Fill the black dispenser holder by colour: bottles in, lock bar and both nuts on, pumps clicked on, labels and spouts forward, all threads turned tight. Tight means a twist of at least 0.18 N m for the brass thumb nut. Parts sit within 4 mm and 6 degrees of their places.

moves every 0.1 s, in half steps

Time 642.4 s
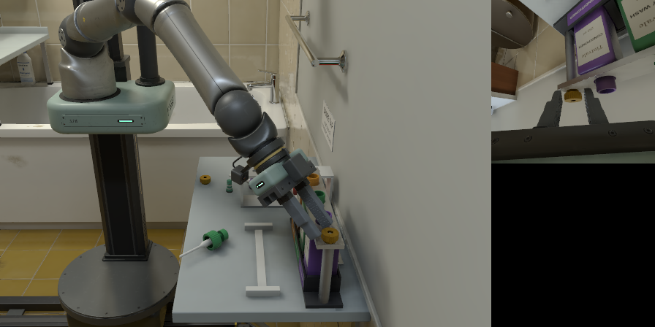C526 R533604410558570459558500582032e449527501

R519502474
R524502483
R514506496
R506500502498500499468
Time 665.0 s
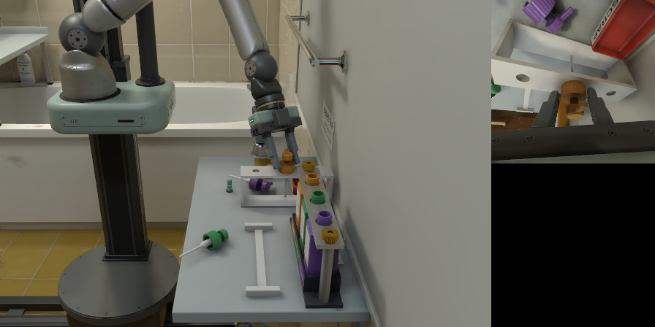C526 R525616493526583451589500545035e471503573

R500500500
hold
hold
R500500500500500500493
R500500500500500500504
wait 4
R500476500
R500452500
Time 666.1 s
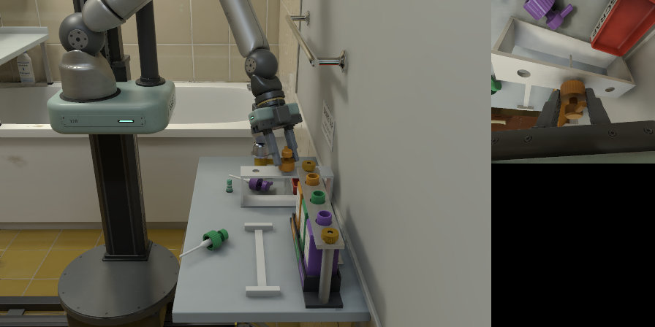C526 R525612493526583450589500545035e470502574

R500430500
R500422500
R498420499500496500500e466462519
R497426495500490500500
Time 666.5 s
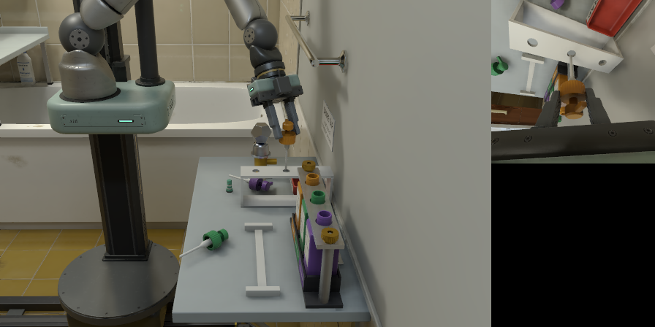C526 R525595493527583451588499548035e463494578

R492442488500480500500
R487456481500470500500
R487464481500464500500
R488466480500464500500
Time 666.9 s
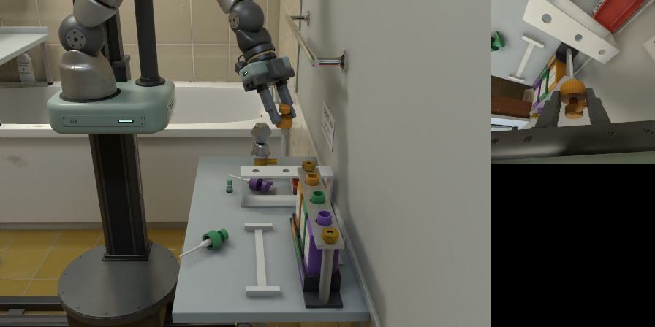C526 R522586490537583458575500567035e451483567

R491466480500464500500
R493466477500464500500
R497466472500464500500
R502466468501464498500
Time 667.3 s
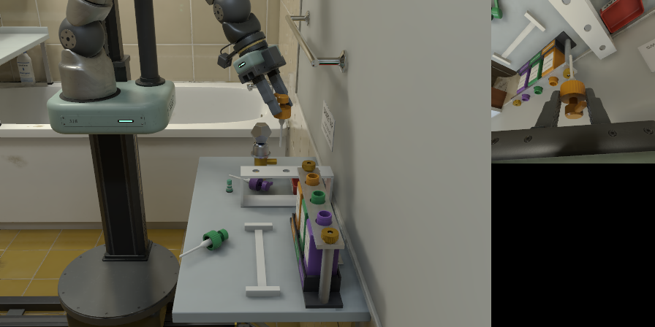C526 R521578484547583470554500584035e438477550

R505466465501464498500
R507466462500464500500
R513466459500466500500
R514468457500466500500
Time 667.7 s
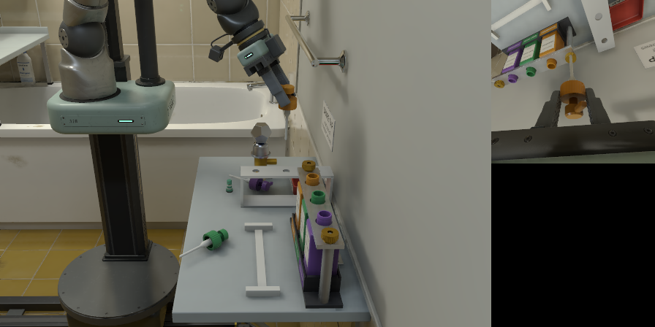C526 R523571477553583482532500595035e431478536

R516474459500464500500
R516482461500464500500
R518492465501466498500
R518500468501466498500
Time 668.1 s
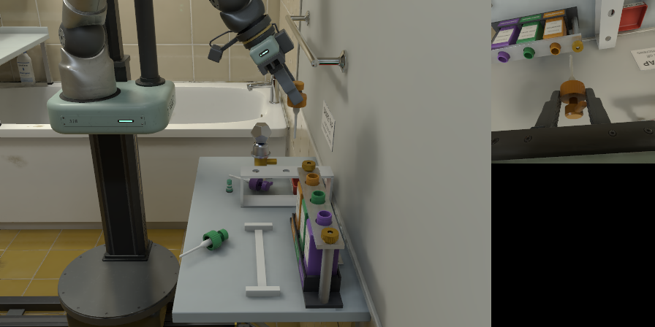C526 R527567468556583497506500600035e430484524

R518508471500464500500
R519516474500464500500
R520526478500466500500
R522532479500466500500
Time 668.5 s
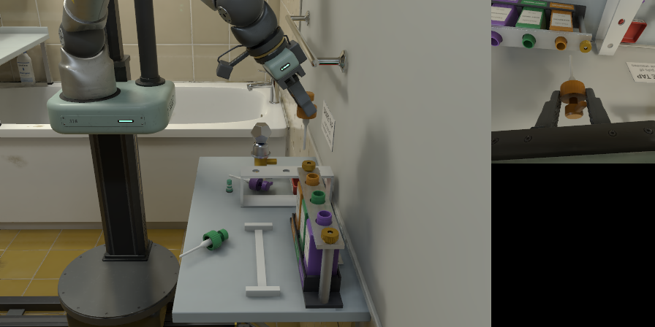C526 R532571462554583514475499597035e434496512

R522534479500464500500
R519534480500466500500
R513536487500478500500
R507532495501488498500
